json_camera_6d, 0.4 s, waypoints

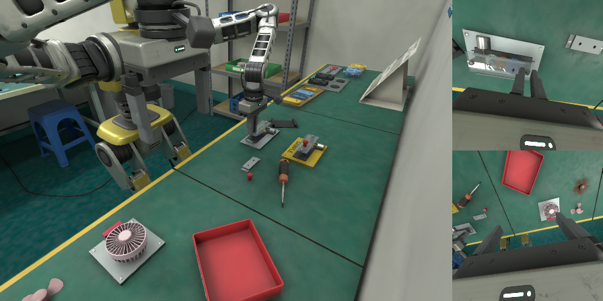R -77 -51 380, 1 83 56, -61 45 -65, 110. L 94 -74 869, 2 83 56, -63 45 -64, 13. Base. Camera 485, -1 -83 -56
{"right": {"position": [-0.077, -0.051, 0.380], "rotation": [0.792, 0.335, -0.511, -0.611, 0.453, -0.649], "gripper": 0.110}, "left": {"position": [0.094, -0.074, 0.869], "rotation": [0.779, 0.341, -0.526, -0.627, 0.446, -0.639], "gripper": 0.013}, "base": [0.000, 0.000, 0.000]}

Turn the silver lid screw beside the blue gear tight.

{"right": {"position": [-0.077, -0.051, 0.380], "rotation": [0.792, 0.335, -0.511, -0.611, 0.453, -0.649], "gripper": 0.110}, "left": {"position": [0.094, -0.074, 0.869], "rotation": [0.973, -0.138, 0.184, 0.230, 0.543, -0.807], "gripper": 0.013}, "base": [0.000, 0.000, 0.000]}
